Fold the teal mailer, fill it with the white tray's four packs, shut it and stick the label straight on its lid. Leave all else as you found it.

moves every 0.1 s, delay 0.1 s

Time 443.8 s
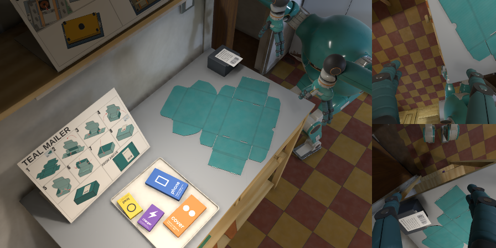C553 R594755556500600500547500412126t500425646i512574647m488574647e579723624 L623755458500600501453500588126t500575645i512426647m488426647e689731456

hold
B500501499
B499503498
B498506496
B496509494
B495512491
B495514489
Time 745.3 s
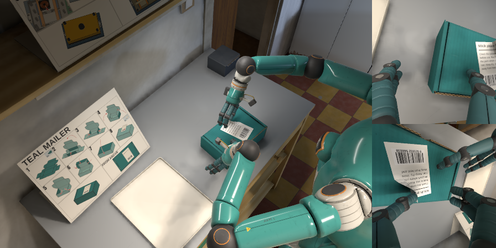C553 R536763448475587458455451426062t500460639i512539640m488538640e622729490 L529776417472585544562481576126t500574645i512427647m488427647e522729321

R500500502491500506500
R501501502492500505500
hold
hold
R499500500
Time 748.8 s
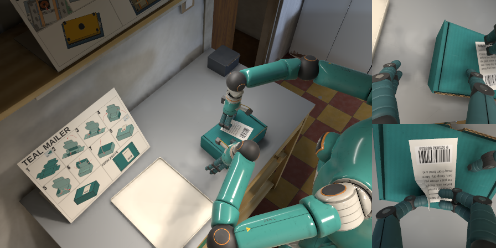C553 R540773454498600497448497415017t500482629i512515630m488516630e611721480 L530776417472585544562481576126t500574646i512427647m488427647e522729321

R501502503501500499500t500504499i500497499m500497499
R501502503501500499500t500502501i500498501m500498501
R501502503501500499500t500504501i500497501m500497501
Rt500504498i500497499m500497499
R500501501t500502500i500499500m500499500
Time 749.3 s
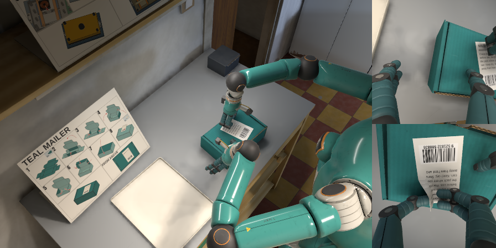C553 R541774455500600499448500415009t500486629i512512630m488512630e611721480 L530776417472585544562481576126t500574646i512427647m488427647e522729321

Rt500502499i500498499m500498499
Rt500501502i500498501m500498501
Rt500503501i500496501m500496501
Rt500504501i500496501m500496501
Rt500504500i500495500m500495500
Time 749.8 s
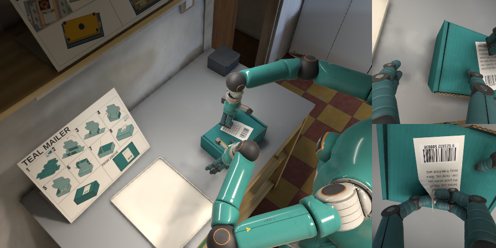C553 R541774456500600500448500415003t500489629i512509630m488509630e611721480 L530776417472585544562481576126t500574646i512427647m488427647e522729321

Rt500504500
Rt500504496i500496497m500496497
Rt500509492i500492494m500493494
Rt500513489i500489492m500489492
Rt500512491
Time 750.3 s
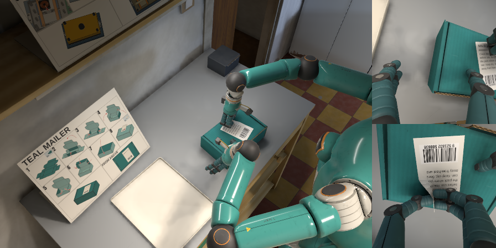C553 R541774456500600500448500415000t500493629i512506630m488506630e611721480 L530776417472585544562481576126t500574646i512427647m488427647e522729321

Rt500513491i500489493m500489494
Lt500496501
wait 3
R500499501
hold
hold
R500497500 Lt500495502
R500495500
R500493500
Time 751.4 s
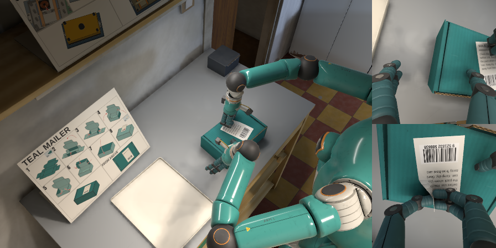C553 R541774456500600500448500415000t500493629i512505630m488505630e611721480 L530776417472585544562481576126t500575645i512427647m488427647e522729321

R499491500t500514490i500488493m500488493
R499493500 Lt500494503
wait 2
Lt500493503
hold
R500499500 Lt500493503
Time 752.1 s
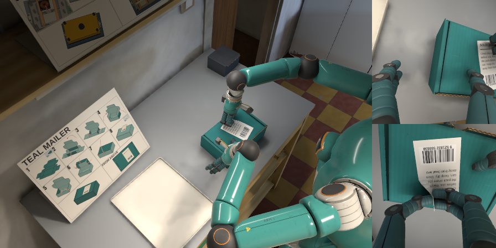C553 R541772456500600500448500415000t500493630i512505631m488505631e611720481 L530776417472585544562481576126t500575645i512427647m488427647e522729321

R500501500 Lt500492503
R500503500
R500504500 L500506499
L497498499
L493489500
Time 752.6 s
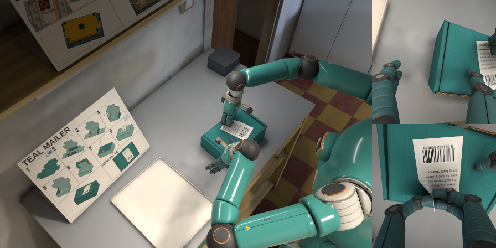C553 R541773456500600500448500415000t500493630i512505631m488505631e611721481 L530776417472586544562481576126t500575646i512427647m488427647e522729321

L484489504t500493502
L479493508t500501499
L480498514t500505498
L483500519t500506498
L488503520
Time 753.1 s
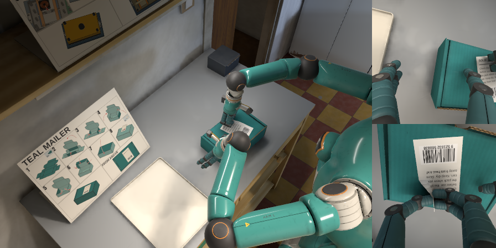C553 R541773456500600500448500415000t500493630i512505631m488505631e611721480 L521772421472587541563484576126t500571647i512427647m488427647e521727324

L491504518t500502499
L496507512
L501510506
L502511502
L502513500
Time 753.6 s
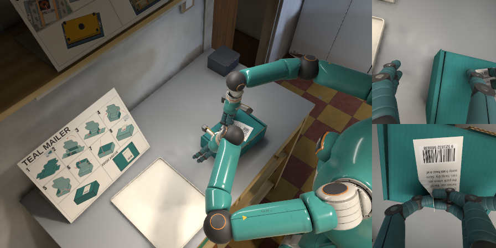C553 R541773456500600500448500415000t500493630i512505631m488505631e611721480 L518775428471586542563484576126t500574645i512427647m488427647e520730331

hold
L502511500
hold
Lt500497502
hold
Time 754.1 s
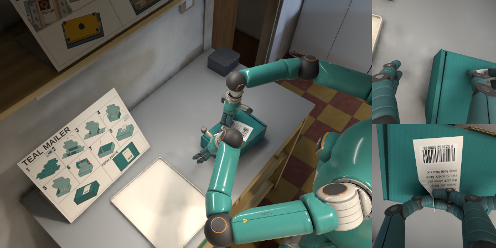C553 R541773456500600500448500415000t500493630i512505631m488505631e611721480 L518776428473585545562480576126t500576644i512427647m488427647e521731330

R500498499
R500495499 Lt500496502
R500494500
R500494500 Lt500496502
Lt500496502
Lt500495502
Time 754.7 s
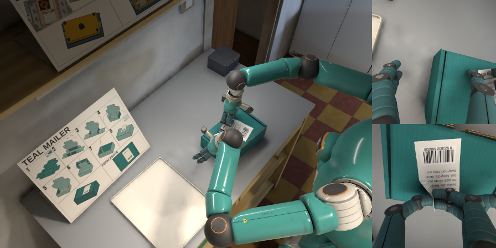C553 R541771456500600500448500415000t500493630i512505631m488505631e611720480 L518776428473585545562480576126t500575645i512427647m488427647e521731329

hold
hold
hold
Lt500495502
R499500502
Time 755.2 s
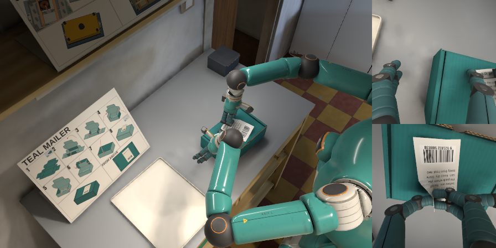C553 R541771455500600500448500415000t500493630i512505631m488505631e611720480 L518776428473585545562480576126t500575645i512427647m488427647e521731329

hold
Lt500494502
hold
hold
L500497496
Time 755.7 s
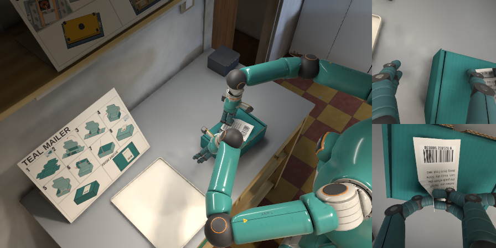C553 R541771456500600500448500415000t500493630i512505631m488505631e611720480 L518776429473585545562480576126t500575645i512427647m488427647e521731330

Rt500515488i500488492 L501486492
L507483486
L514487481t500501499e500486488
R500501499500503500500 L519492478t500504499
R500502498500507500500 L519495480
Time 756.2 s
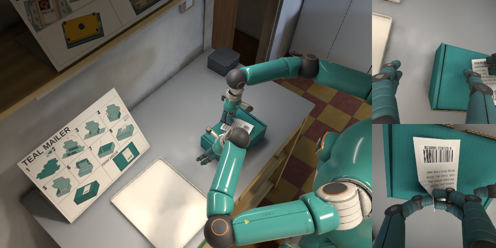C553 R541771456500600500447500415000t500493630i512505631m488505631e611720480 L522769422471586542563484576126t500570647i512427647m488427647e520726326

R499503498500508500500 L512499488t500503499
R499502499500508500500 L503500496
R499502499500508500500
R499502498500508500500
R499502498500508500500
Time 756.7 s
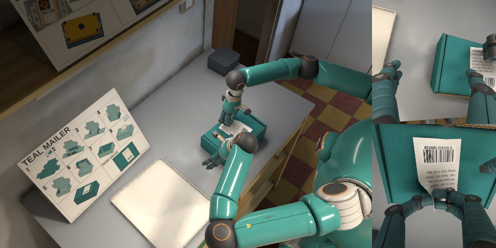C553 R540771455500600500435500424000t500493630i512505631m488505631e611720480 L526768417471586541563484576126t500574646i512427647m488427647e521724322

R500503499500507500500e499498500
R500505499500505500500
R500506500
R500505500500501499500
hold
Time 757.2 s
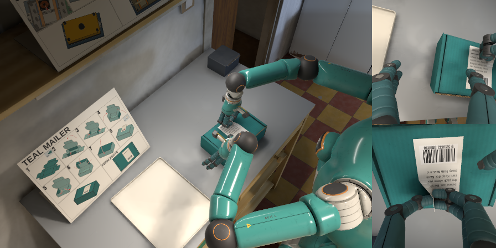C553 R540773455500600500428500430000t500493630i512505631m488505631e611721480 L526768417471586541563484576126t500574646i512427647m488427647e521724322

R500500499500500500500
hold
hold
R500500500 L514504507
L528508514
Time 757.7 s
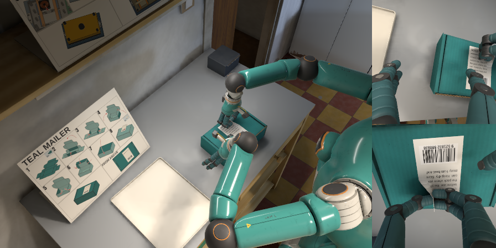C553 R540773454500600500428500430000t500493630i512505631m488505631e610721479 L527768418471586541563484576126t500574646i512427647m488427647e521724322

L532510517
L530510515
L518510508
L507512503
L501513500
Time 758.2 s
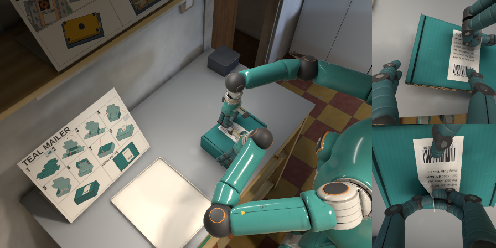C553 R540773454500600500428500430000t500493630i512505631m488505631e610721479 L540774425471586541563485576126t500574645i512427647m488427647e520732336

L500512500
L500510499
Lt500498501
L501508500t500497502
L501505500t500496502
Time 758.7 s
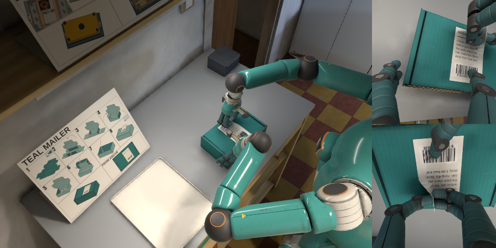C553 R540773454500600500428500430000t500493630i512505631m488505631e610721479 L540776425472585544562481576126t500577644i512427647m488427647e521735334

L499495499t500495502
L497486496
L490487491t500495502
L486497488t500499500
L490511491t500501499
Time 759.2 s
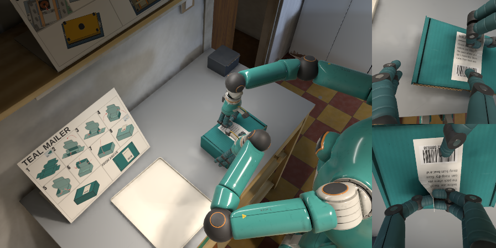C553 R540773454500600500428500430000t500493630i512505631m488505631e610721479 L537772422471586542563484576126t500572646i512427647m488427647e520731333

L497519497t500502499
L500514500
L501510499t500499501
hold
L501505500t500496502
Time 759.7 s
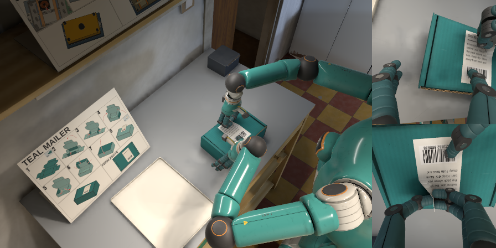C553 R540773454500600500428500430000t500493630i512505631m488505631e610721479 L535776420472585544562481576126t500577644i512427647m488427647e521732327

L499495502t500495502
L496485506t500495503
L488486513t500495502
L483497517t500499500
L488511512t500501499e500503508
